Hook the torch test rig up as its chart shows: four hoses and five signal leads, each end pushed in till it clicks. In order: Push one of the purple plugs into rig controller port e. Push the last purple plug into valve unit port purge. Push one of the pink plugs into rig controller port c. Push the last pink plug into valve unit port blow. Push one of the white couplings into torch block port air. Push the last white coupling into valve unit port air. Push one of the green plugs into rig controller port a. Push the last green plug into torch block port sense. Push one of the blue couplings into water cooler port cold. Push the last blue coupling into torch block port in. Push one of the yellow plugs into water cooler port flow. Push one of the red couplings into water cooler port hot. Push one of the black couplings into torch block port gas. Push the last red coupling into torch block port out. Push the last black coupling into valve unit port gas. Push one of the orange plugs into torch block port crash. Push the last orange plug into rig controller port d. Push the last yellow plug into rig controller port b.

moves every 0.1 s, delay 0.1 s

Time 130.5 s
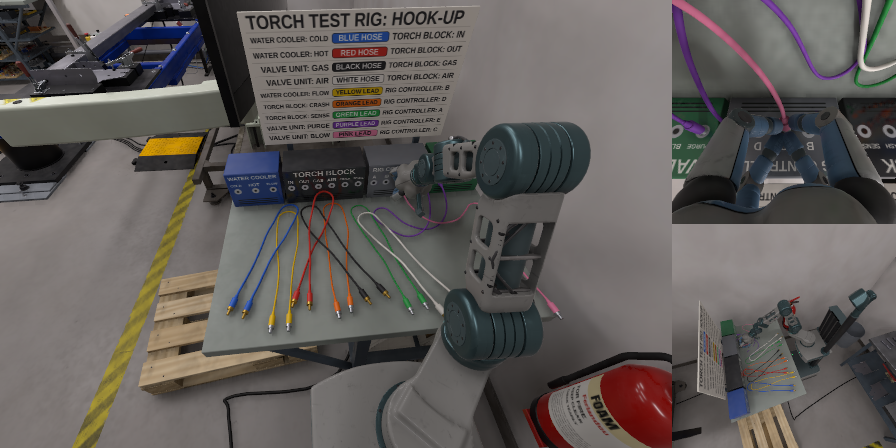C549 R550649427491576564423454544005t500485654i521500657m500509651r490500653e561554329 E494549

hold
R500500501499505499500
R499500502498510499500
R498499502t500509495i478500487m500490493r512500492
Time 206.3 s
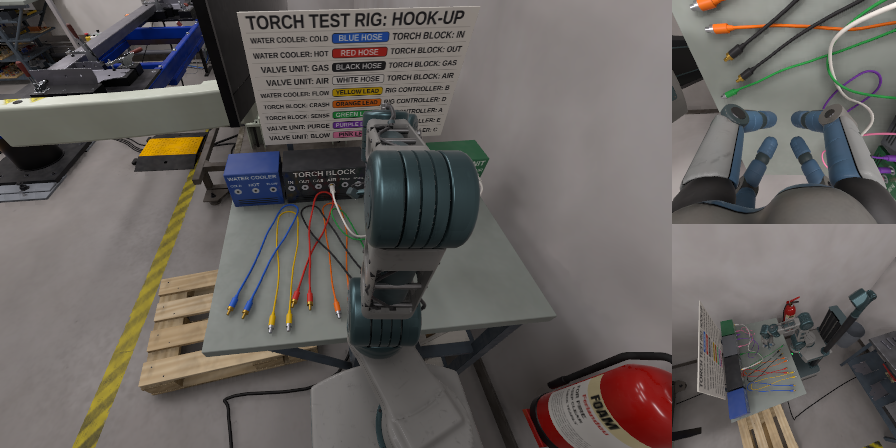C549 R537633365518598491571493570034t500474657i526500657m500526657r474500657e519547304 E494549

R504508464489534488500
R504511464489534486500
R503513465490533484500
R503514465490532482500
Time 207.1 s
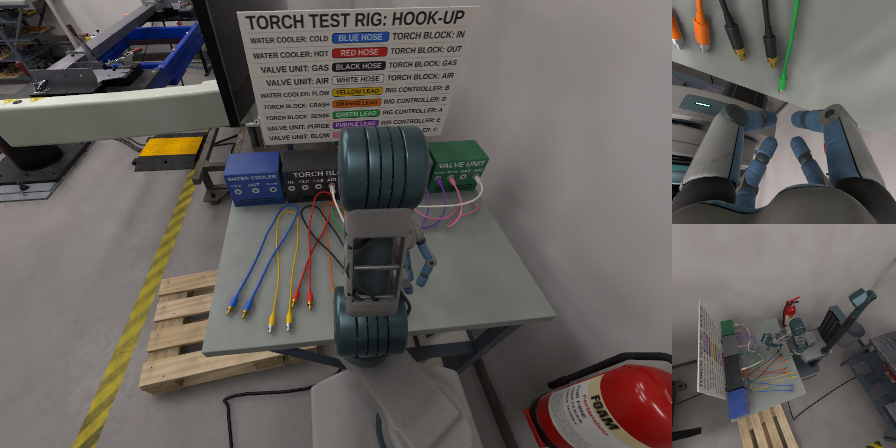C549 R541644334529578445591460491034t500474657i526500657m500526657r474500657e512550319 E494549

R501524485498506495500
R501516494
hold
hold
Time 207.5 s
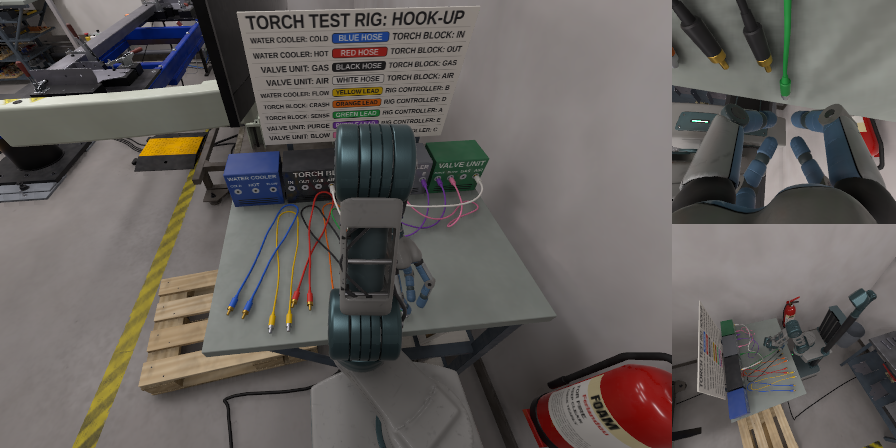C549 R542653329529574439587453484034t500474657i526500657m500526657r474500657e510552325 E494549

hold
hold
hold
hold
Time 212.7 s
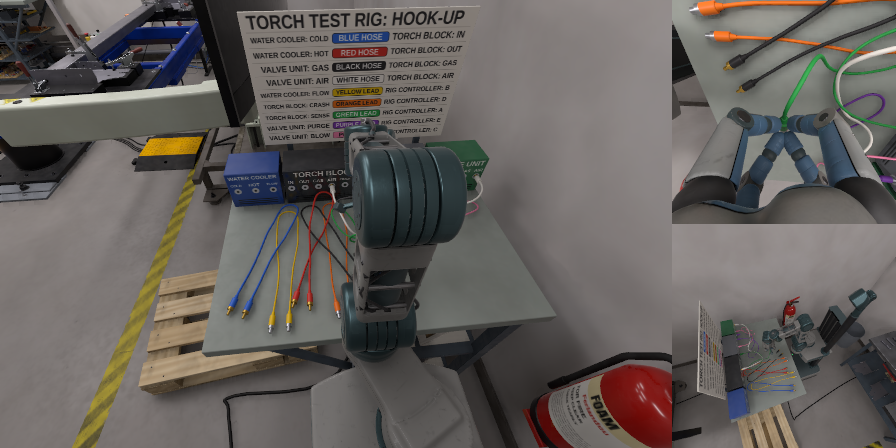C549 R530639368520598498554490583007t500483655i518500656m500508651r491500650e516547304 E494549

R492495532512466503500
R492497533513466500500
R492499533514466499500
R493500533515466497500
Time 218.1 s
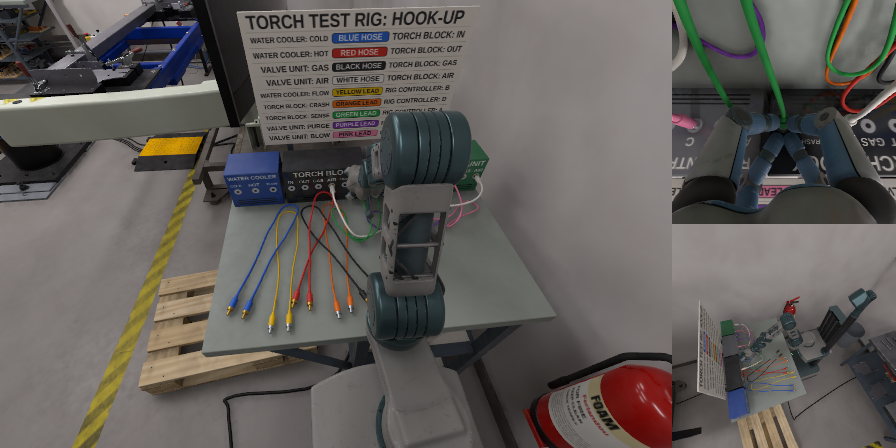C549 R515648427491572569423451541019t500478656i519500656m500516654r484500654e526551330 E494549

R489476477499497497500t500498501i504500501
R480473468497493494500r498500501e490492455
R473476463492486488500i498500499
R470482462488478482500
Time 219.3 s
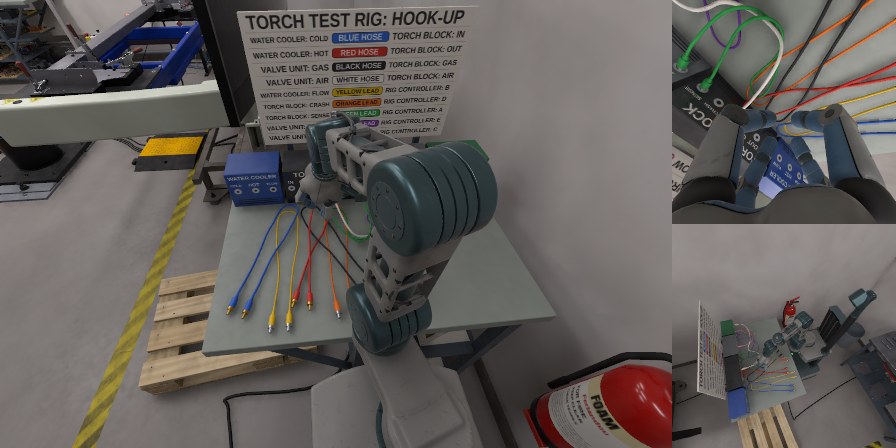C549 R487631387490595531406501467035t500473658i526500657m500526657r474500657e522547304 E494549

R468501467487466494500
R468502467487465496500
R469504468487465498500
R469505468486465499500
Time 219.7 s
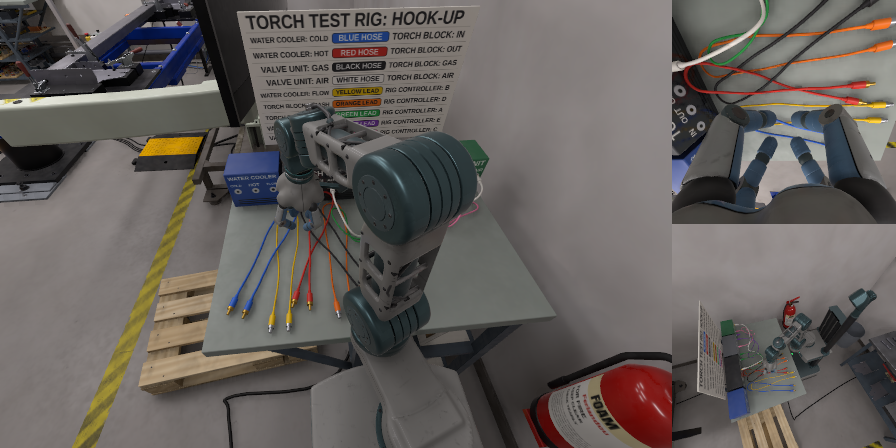C549 R474632372491599508433500426035t500473658i526500657m500526657r474500657e518547309 E494549

R468506468486466501500
R468507468487466504500
R468508468487466506500
R469509468486466508500
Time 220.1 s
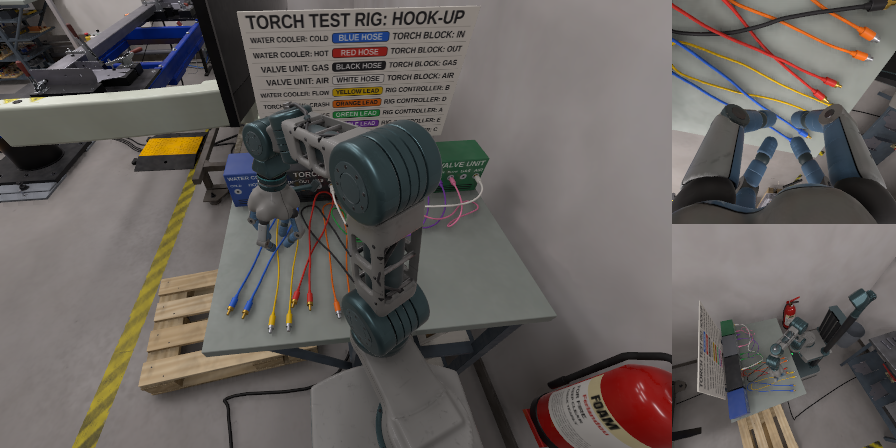C549 R461634357492599486476484404035t500473658i526500657m500526657r474500657e512548317 E494549

R469512469486467510500
R469513469486467511500
R469515468486468513500
R469518469486470514500
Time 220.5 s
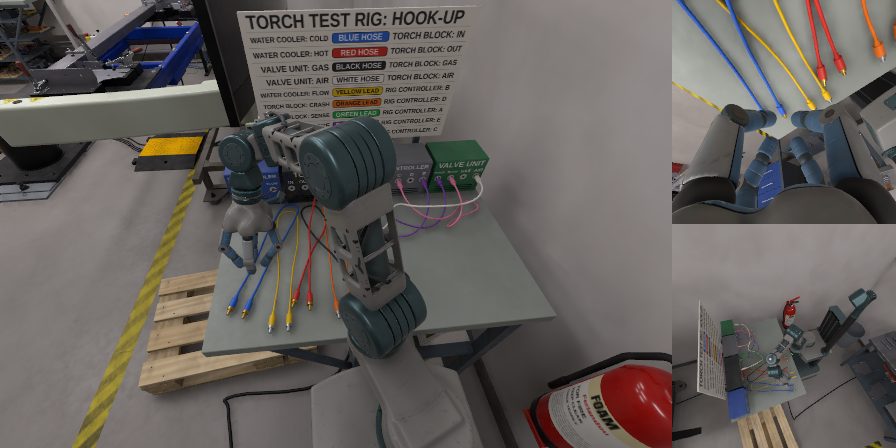C549 R448638343494593464526466409035t500473658i526500657m500526657r474500657e501554327 E494549

R470524470488476513500
R472528472490482511500
R480526480494490507500
R490522490
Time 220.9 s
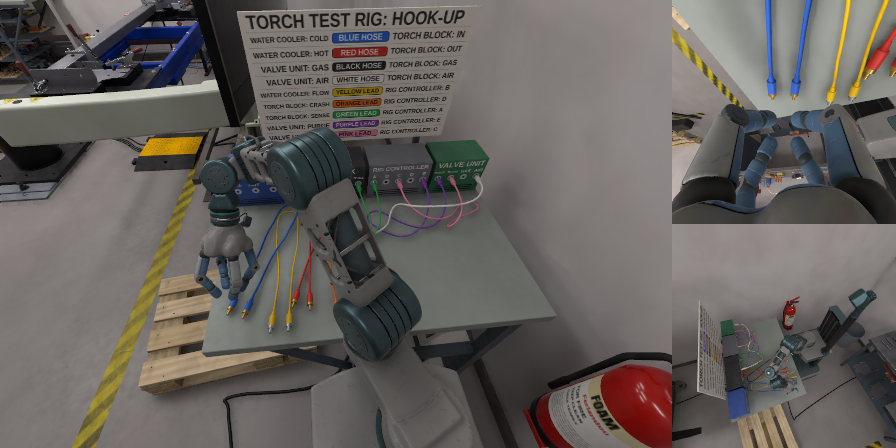C549 R436647330495584446561460432035t500473658i526500657m500526657r474500657e488563335 E494549

R497513497
R500504499500500501500
hold
hold
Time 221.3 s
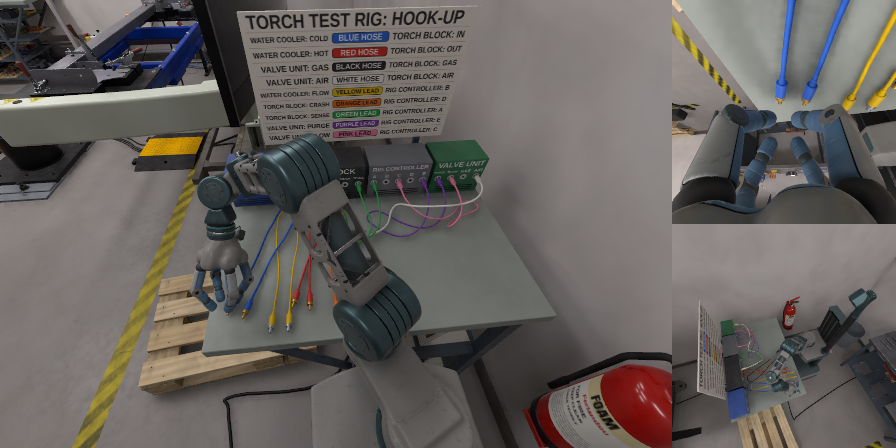C549 R433653327495583444565460435035t500473658i526500657m500526657r474500657e485565336 E494549

R500500500
hold
hold
R500505505496502501500
R500510511491504502500
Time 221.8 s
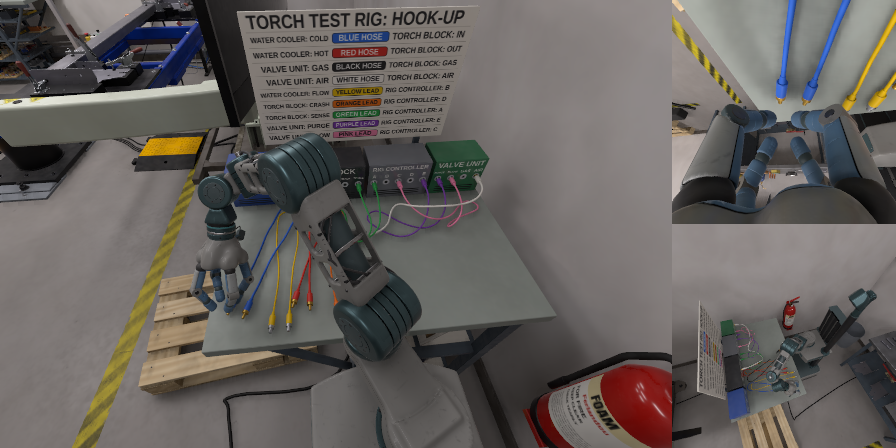C549 R433653327494583444565460435035t500473658i526500657m500526657r474500657e485565336 E494549

R500515515487506502500
R501518513486507502500
R501518509490505502500
R501516506495502501500
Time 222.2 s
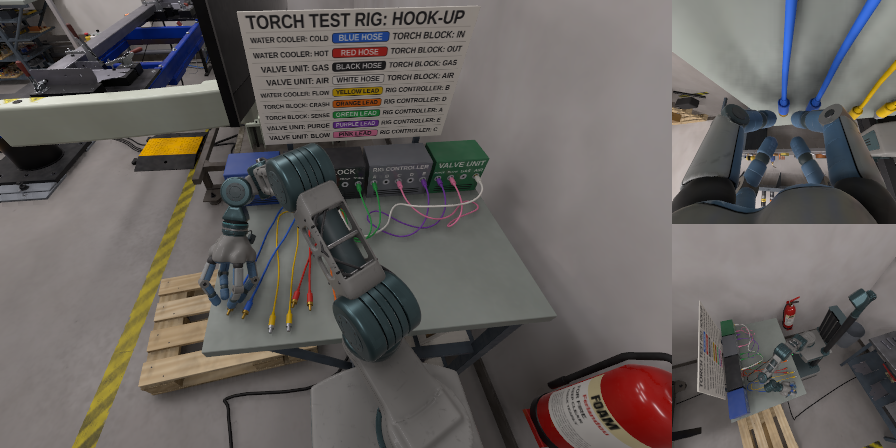C549 R433660332487571431560450438035t500473658i526500657m500526657r474500657e484576347 E494549

R500512503
R500508501
hold
hold
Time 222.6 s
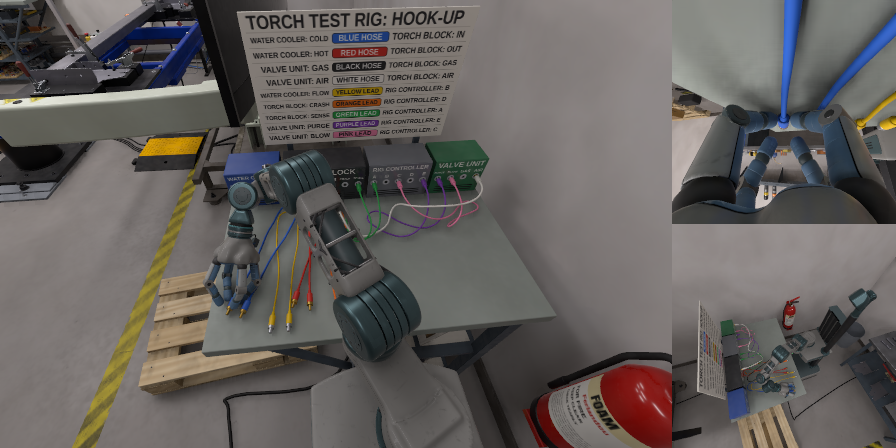C549 R433663333486570429560449438032t500475657i525500657m500526657r474500657e483582351 E494549

Ri502500501
Rt500497501
Ri503500502
Rt500496501
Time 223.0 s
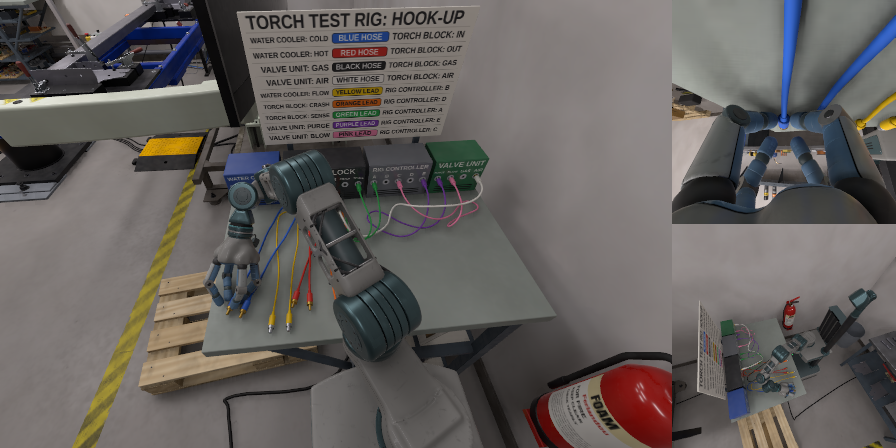C549 R433663333486570430560450438032t500476657i524500657m500526657r474500657e483582351 E494549

Ri504500502
hold
Rt500501501i498500501m500496500r505500500
R500503499t500510501i490500501m500489500r512500500
R500504499m500488500r512500500
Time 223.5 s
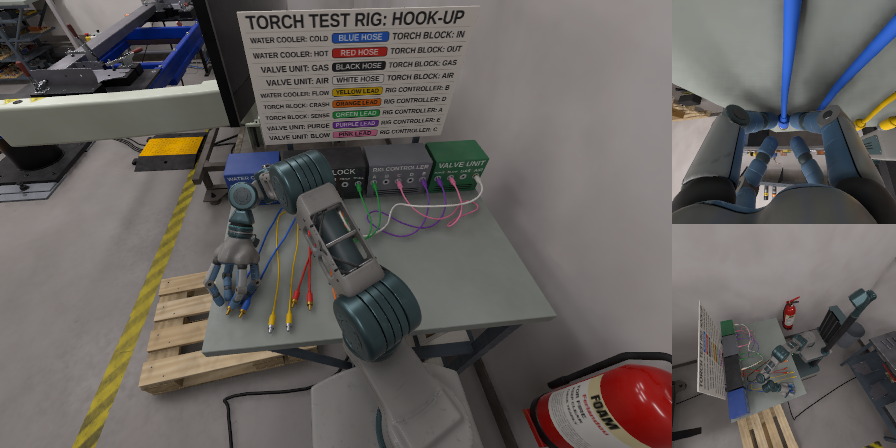C549 R433664333486570430560450438029t500477657i523500657m500525657r476500658e483582351 E494549

R500503499t500502498i495500497m500495497r505500497
Rt500512491i478500485m500482487r519500487
Rt500523483i463500471m500470475r531500474
Rt500526482i460500468m500469474r532500473
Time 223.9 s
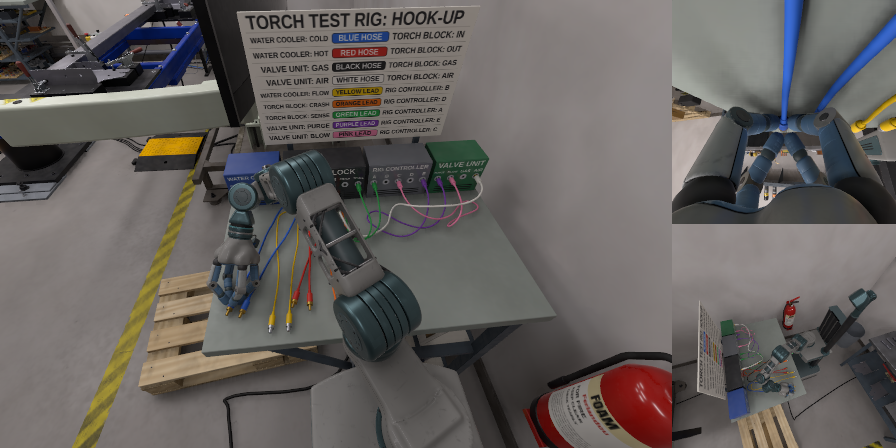C549 R433664333486570430560449438012t500480656i519500656m500510652r490500652e483582351 E494549

Rt500528482i458500468m500470477r529500476
Rm500471478
R500498500r528500477
R500489502500502499500
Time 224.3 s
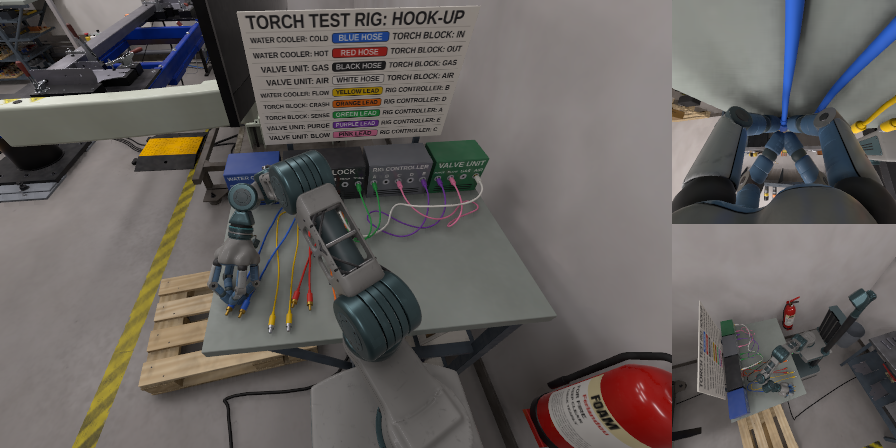C549 R433664333487570430560449438009t500481655i518500656m500509651r492500651e483582351 E494549

R499479504502505496500t500525485i462500471m500474480r526500480
R499472508506511490500t500520489i468500479m500481487r519500487
R498471512509518485500t500515493i476500486m500488493r512500493
R497473516511524482500t500517492i473500484m500485491r515500491
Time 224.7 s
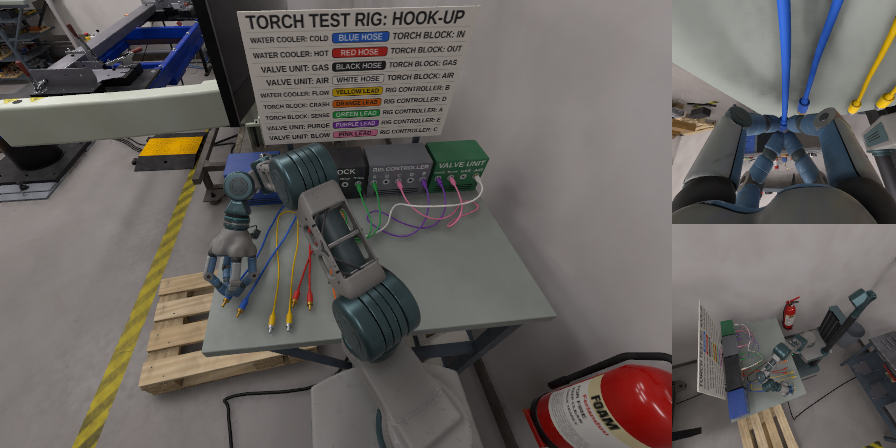C549 R432655336486575436547448429010t500481655i518500656m500509651r492500651e485576348 E494549

R496476519512528482500t500520490i469500480m500481487r519500487e506467469
R495479521513530483500t500523487i465500476m500477483r523500483e505471468
R495481522513531484500t500526484i461500471m500473479r526500479
R496483524513532487500t500528482i458500467m500470475r529500475
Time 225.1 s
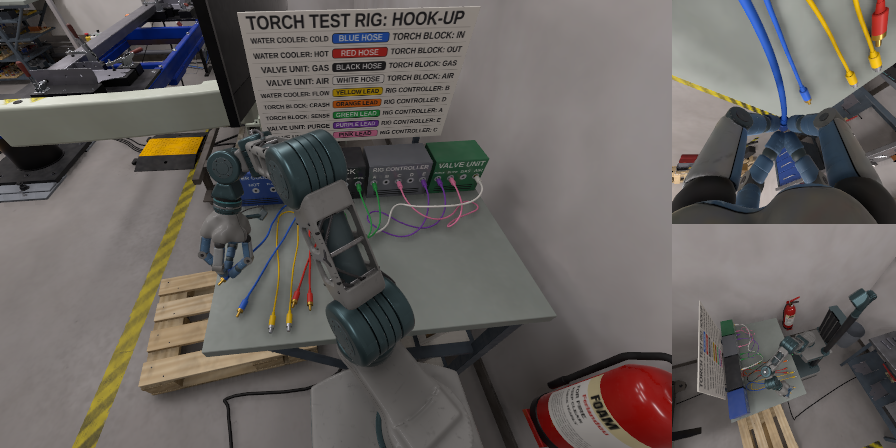C549 R430646345484589457500457410010t500481656i518500656m500509652r492500652e488563337 E494549

R496485525513532489500
R495487526513533490500m500471476
R494489527514534492500r529500476
R494491527514534495500
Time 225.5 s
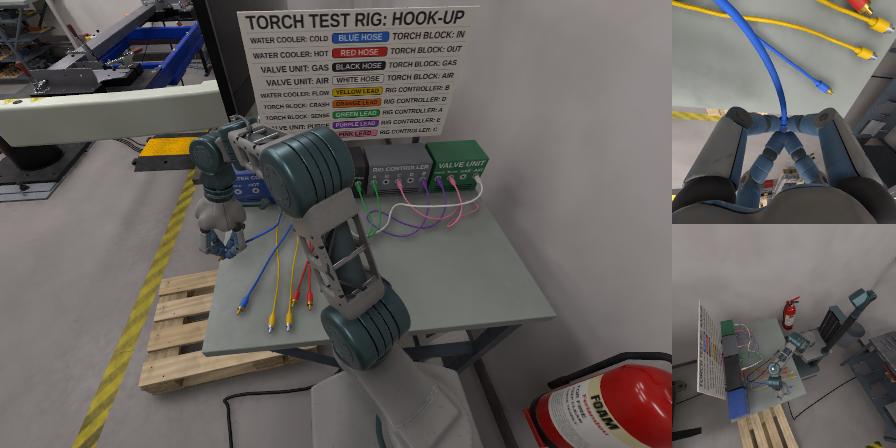C549 R428640356484597482451476416009t500481655i518500656m500509651r492500651e490556326 E494549

R495492527514534497500
R495495528514534499500
R494496529515534501500
R494498529515535503500
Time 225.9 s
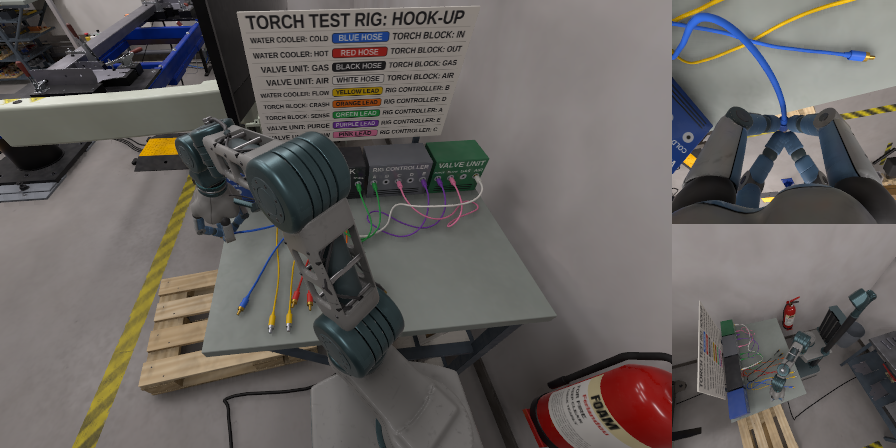C549 R426638369484598509415491447009t500481655i518500656m500509651r492500651e488553317 E494549

R494499528515534505500
R494501529515533507500
R495503529515533510500
R495505529516532512500
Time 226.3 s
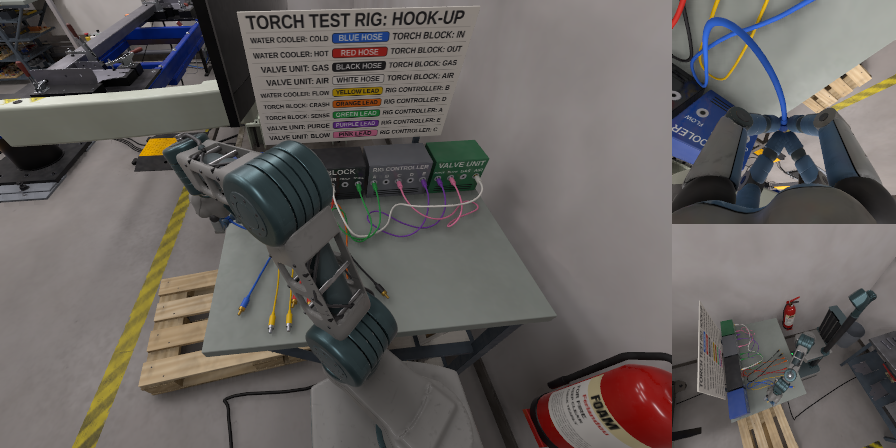C549 R423637382486592536401488493009t500481655i518500656m500509651r492500651e483554313 E494549

R495506529516531514500
R495509528516530516500
R495512530515527516500
R494517535513521513500
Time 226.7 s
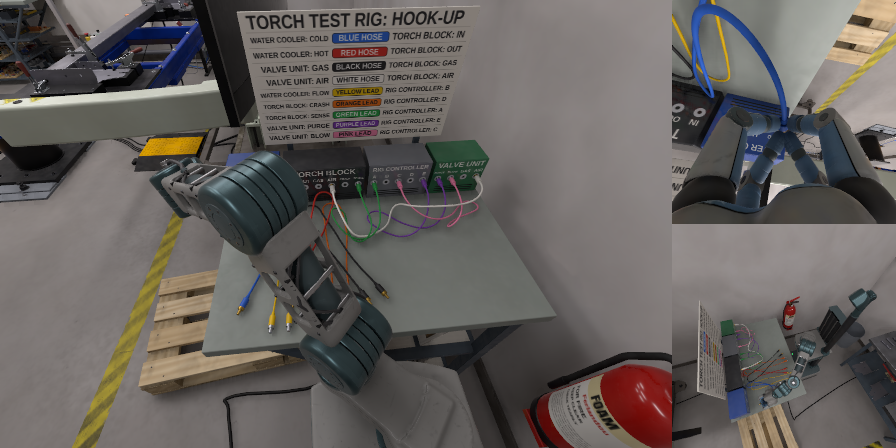C549 R421640394489579560412465531009t500481655i518500656m500509651r492500651e476557312 E494549

R494521538509514510500
R496521532505507506500
R498516522
R499508510
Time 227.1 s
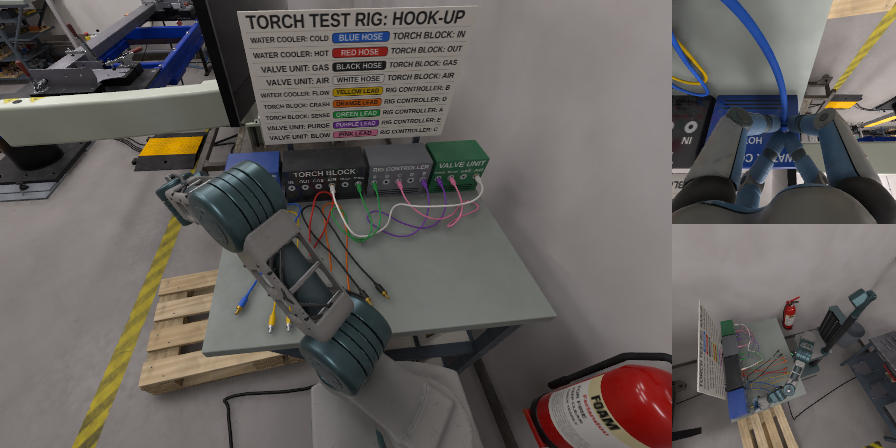C549 R419647408492572569424451542009t500481655i518500656m500509651r492500651e467565318 E494549

R499503503
Rt500523487i465500476m500477483r523500483
R500501500t500518491i472500483m500484490r516500490
Rt500512494i480500489m500491495r508500495
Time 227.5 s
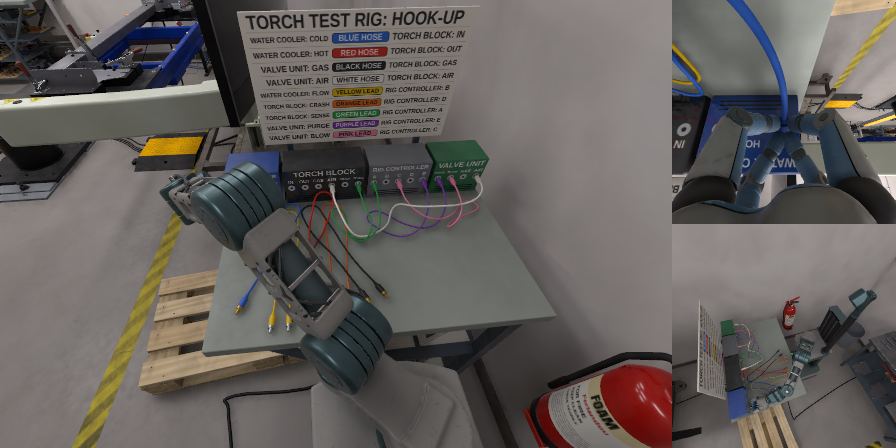C549 R418648410491571570424450542009t500481655i518500656m500509652r492500652e466567320 E494549

Rm500491495
Rt500513494
hold
hold
R500500502501498500500
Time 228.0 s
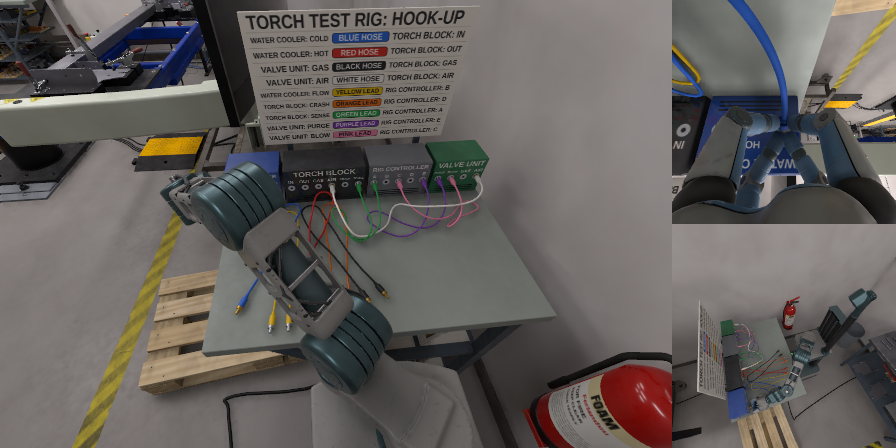C549 R419649410491571570424450541011t500480656i519500657m500510652r491500652e466567320 E494549

R499500504502497500500
R499500505
R499500505
R500499505
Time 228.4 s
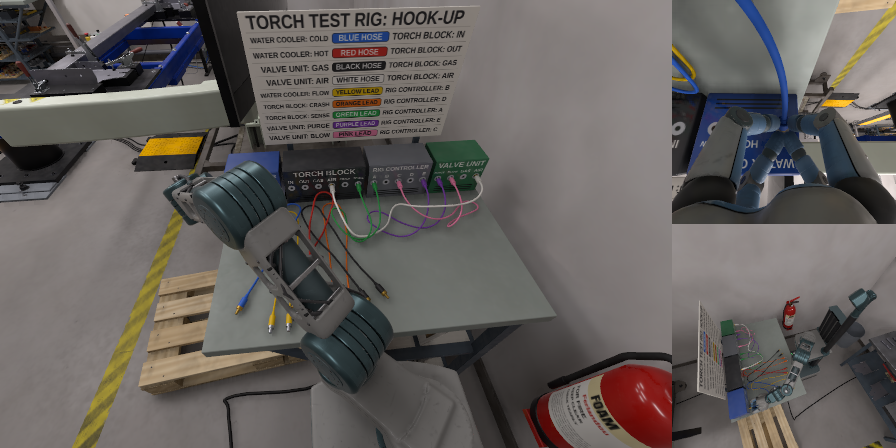C549 R418649411490570570423450539011t500480656i519500657m500510652r491500652e467567321 E494549

R500499504
R500499503
R500500503
Rt500517492i475500486m500486491r514500491
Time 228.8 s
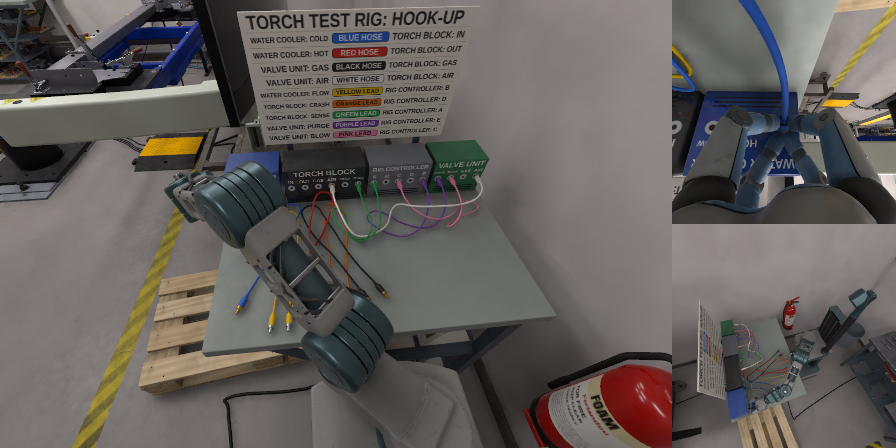C549 R418649413490570570423450539011t500480656i519500657m500510652r491500652e466568322 E494549

Rt500520490i471500482m500482488r518500488
R500499502t500522487i467500478m500478484r522500484
Rt500525485i463500474m500475481r525500481
Rt500527483i460500470m500472477r528500477
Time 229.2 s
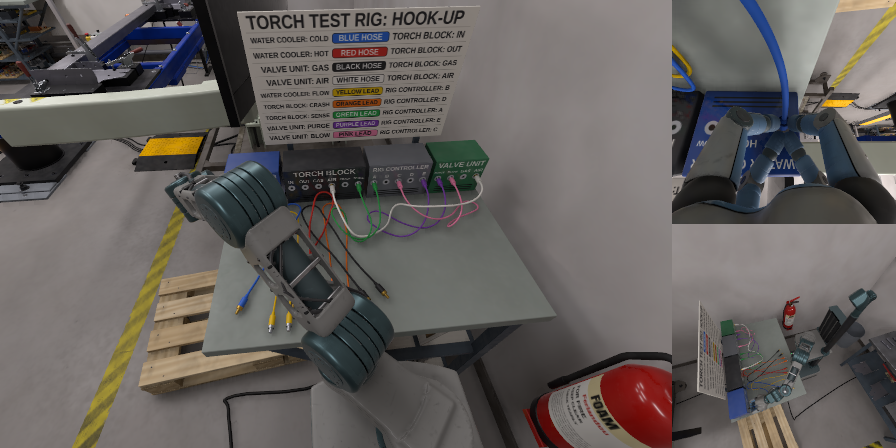C549 R418649413490570570423450539010t500481656i519500657m500509652r492500652e466568322 E494549

Rt500528482i458500467m500470475r529500475
R500500503
R500500504
R500499505
R500499506
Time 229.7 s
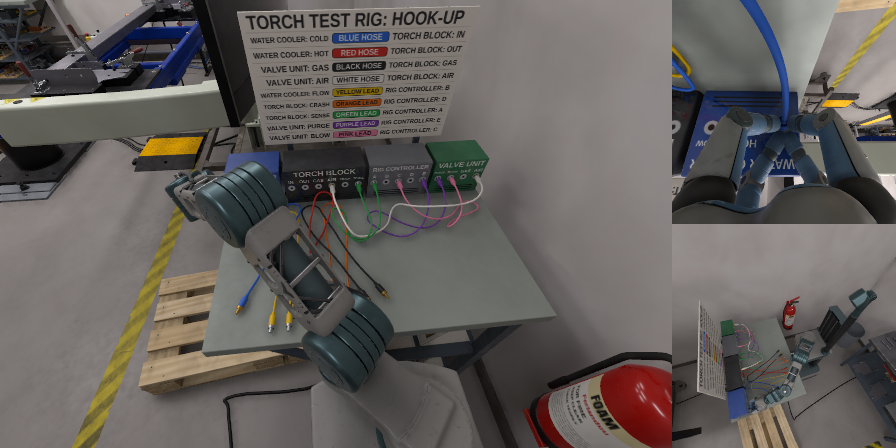C549 R418649414490570570423450539009t500481655i518500656m500509652r492500652e466569323 E494549

R500499506
R500500506
R500500507
R499499508
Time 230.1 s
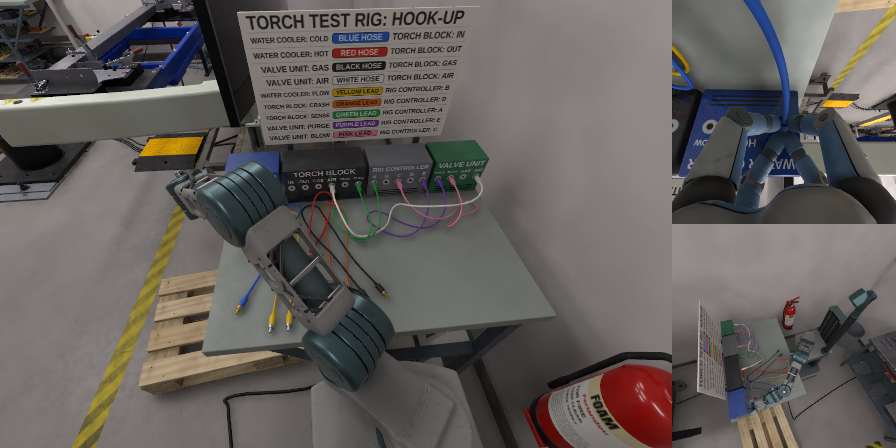C549 R418649414490571570422450539009t500481655i518500656m500509652r492500652e466569324 E494549

R499499509
R500500510
R500500511
R499499511
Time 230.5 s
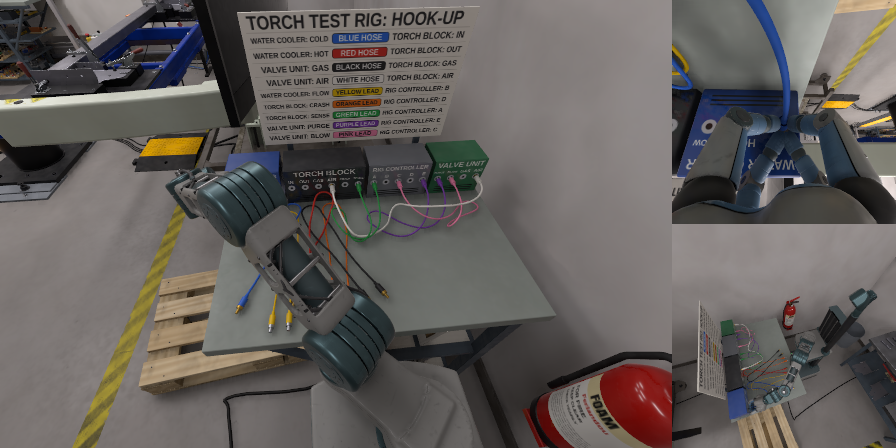C549 R417649415490571570422451539009t500481655i518500656m500509652r492500652e466570325 E494549

R499499509
hold
hold
R500499504t500515492i477500486m500484489r516500489
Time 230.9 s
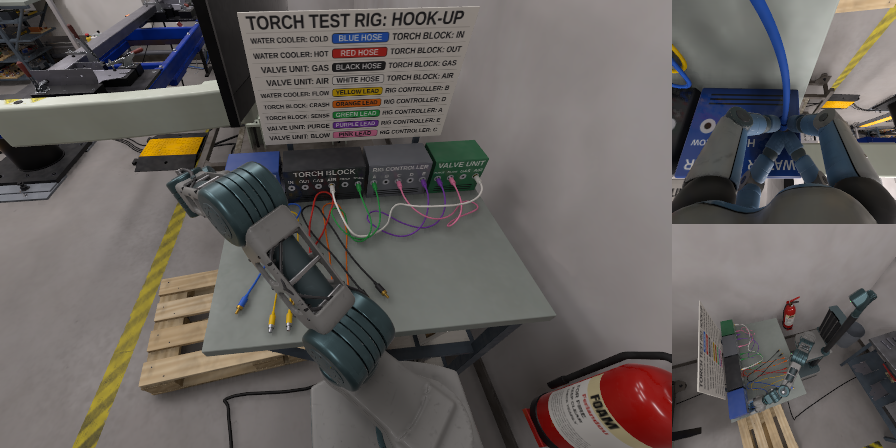C549 R417649416490571570422451539009t500481655i518500656m500509652r492500652e466570325 E494549

R501499500t500499500i499500500m500499500r501500500
R501499498t500498500i502500500m500502500r498500500
R501497496t500497500i503500500m500504500r496500500
R501491492i502500499m500502499r498500499
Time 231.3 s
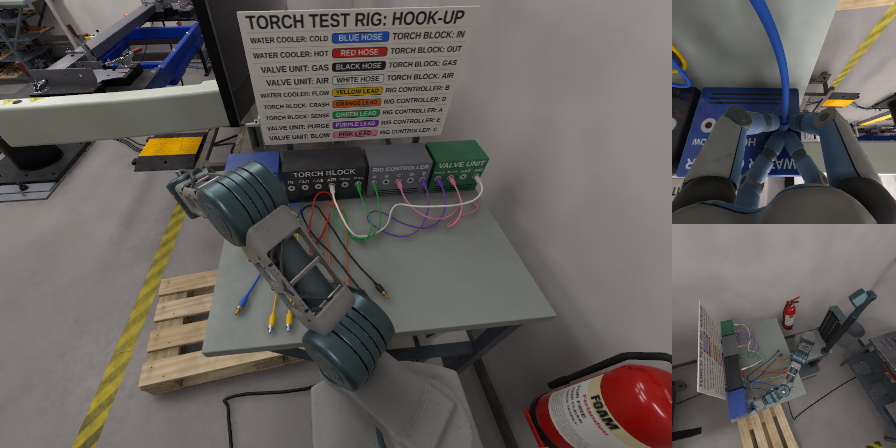C549 R418648415489570570423450539014t500478656i521500657m500511653r490500653e467569324 E494549

R501483487500499499500
R503474477498495497500i502500500m500504501r495500501e509481479
R505471468495491493500t500499501i503500500m500508503r491500503e516476475
R507475465491483488500t500498501m500510504r489500504e522477481
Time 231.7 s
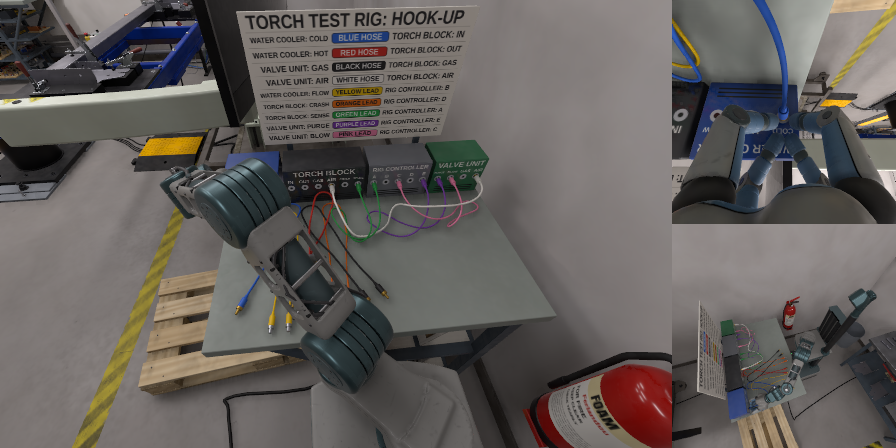C549 R418642409489571569421451537018t500477656i523500657m500514652r487500652e469564318 E494549

R508482468487476484500t500497502i502500501m500508504r491500504
R510488471486472483500t500498501m500506503r494500503
R508491469486470485500
R508493469486469487500r498500501
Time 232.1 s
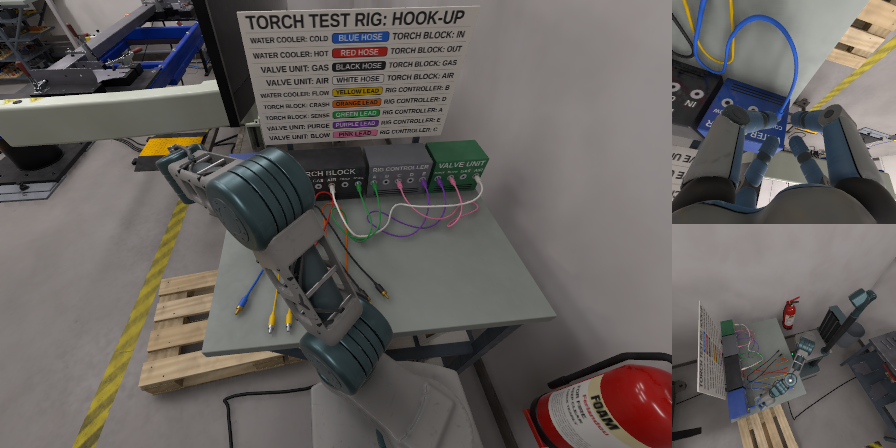C549 R422634395485583554405473514031t500474657i526500657m500524657r476500657e479556312 E494549

R508495469486468488500
R508497469486467490500m500501500r499500500
R508498468487467492500
R509499469487467494500
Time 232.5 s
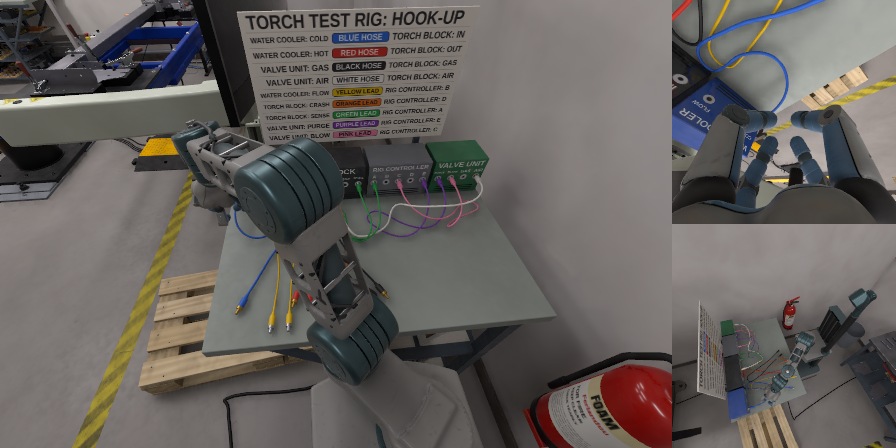C549 R425632381481594530404490473033t500474657i526500658m500526658r474500658e487553313 E494549

R508501468487466496500
R508503469487465499500
R509504469488465501500
R509505469488466503500
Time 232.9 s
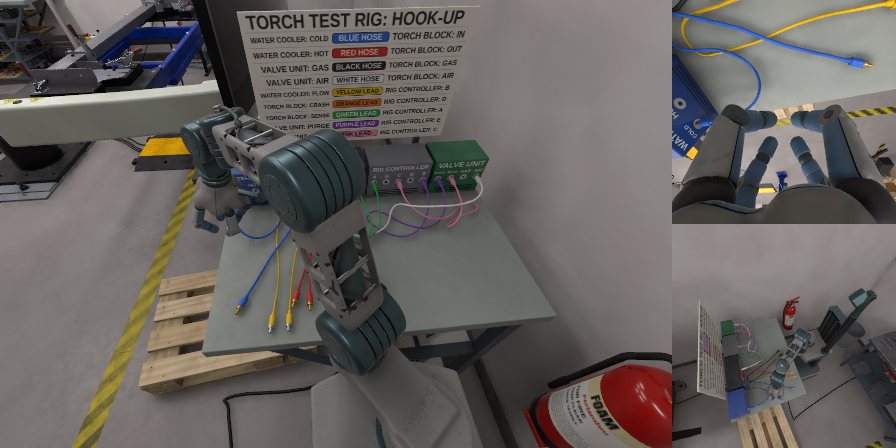C549 R428632367479598504427488432033t500474657i526500658m500526658r474500657e493552317 E494549

R508507468488466505500
R508509469487466507500
R509510469487466509500
R509512470488467511500
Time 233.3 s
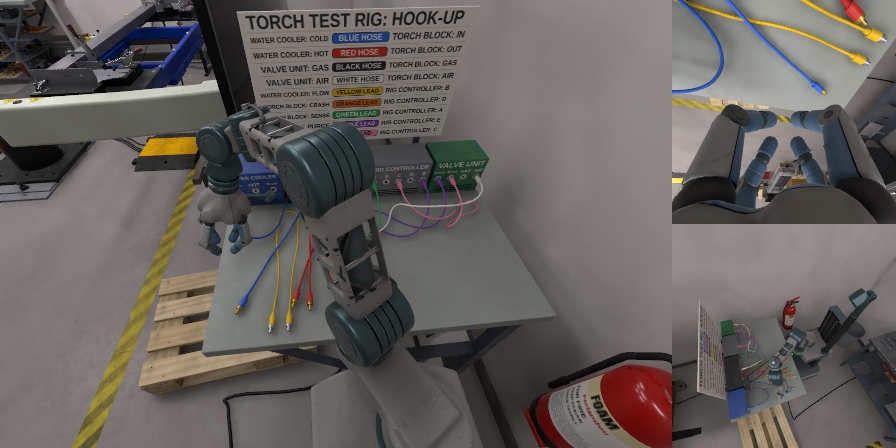C549 R432634353478595478469472409033t500474657i526500658m500526658r474500657e496554324 E494549

R508514470488468513500
R508516471488469515500
R508519473488470516500
R507524474489474516500
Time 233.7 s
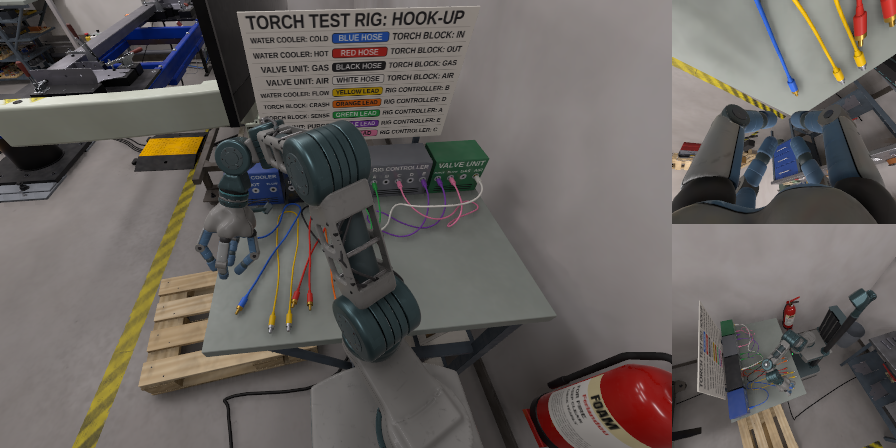C549 R435639340479586453518456412033t500474657i526500658m500526658r474500657e496558333 E494549

R506528475491479514500
R505526483495488509500
R503521491
R501512497
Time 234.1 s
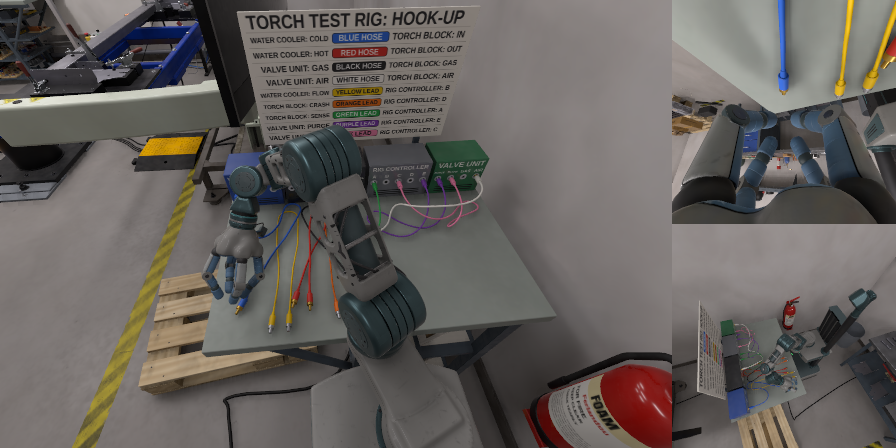C549 R438650329481575437552453429033t500474657i526500658m500526658r474500657e493564340 E494549

R501505499500500500500
hold
hold
hold
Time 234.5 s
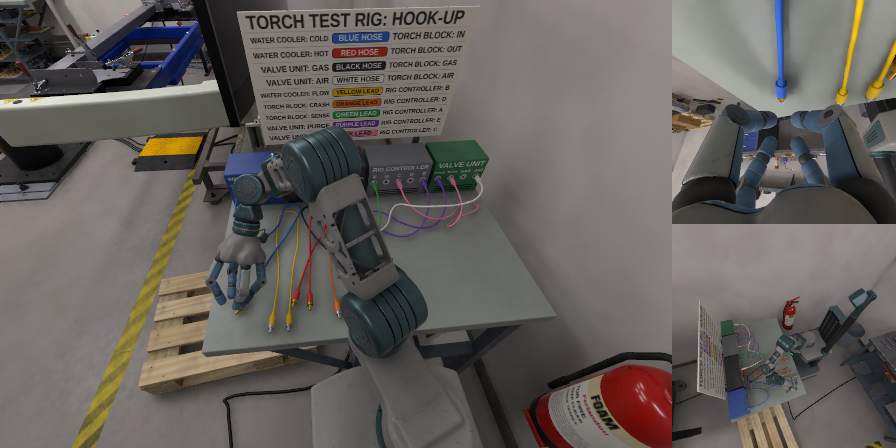C549 R439653329481575436552453429033t500474657i526500658m500526658r474500657e493565341 E494549

hold
hold
R500505504498500500500
R501511508497500501500
R501516510495500502500
